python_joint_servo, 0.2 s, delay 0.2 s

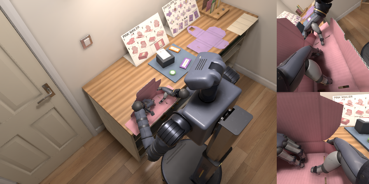R joints 16 43 -67 113 -31 -46 125, 454 -76 840, 35 59 -73, 93 -31 20, 83, tips 26 -2 125, 21 96 126, 4 97 125, -13 97 122, -28 97 106. L joints 10 13 -24 105 45 -82 -48, 419 47 836, 2 -2 -100, -20 98 -2, 93, tips 15 6 123, 21 -104 125, 4 -102 125, -12 -104 121, -28 -103 103. Torso joints 767. Base. Camera -182 535 2184, 48 -33 -82, -68 -73 -11
right.servo_j([0.283, 0.750, -1.173, 1.964, -0.536, -0.798, 2.188])
right.gripper.move(0.083)
right.move_thumb(0.026, -0.002, 0.125)
right.move_index(0.021, 0.096, 0.126)
right.move_middle(0.004, 0.097, 0.125)
right.move_ring(-0.013, 0.097, 0.122)
right.move_little(-0.028, 0.097, 0.106)
left.servo_j([0.167, 0.225, -0.424, 1.832, 0.779, -1.429, -0.841])
left.gripper.move(0.093)
left.move_thumb(0.015, 0.006, 0.123)
left.move_index(0.021, -0.104, 0.125)
left.move_middle(0.004, -0.102, 0.125)
left.move_ring(-0.012, -0.104, 0.121)
left.move_little(-0.028, -0.103, 0.103)
torso.move(0.767)
base.move(0.000, 0.000, 0.000)

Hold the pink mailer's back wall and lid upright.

right.servo_j([0.271, 0.736, -1.176, 1.936, -0.572, -0.797, 2.193])
right.gripper.move(0.085)
right.move_thumb(-0.003, -0.005, 0.121)
right.move_index(0.021, 0.095, 0.125)
right.move_middle(0.004, 0.096, 0.125)
right.move_little(-0.028, 0.098, 0.106)
left.servo_j([0.173, 0.223, -0.431, 1.810, 0.772, -1.437, -0.841])
left.gripper.move(0.095)
left.move_thumb(0.017, 0.005, 0.123)
left.move_middle(0.005, -0.106, 0.126)
left.move_little(-0.028, -0.103, 0.104)
torso.move(0.766)
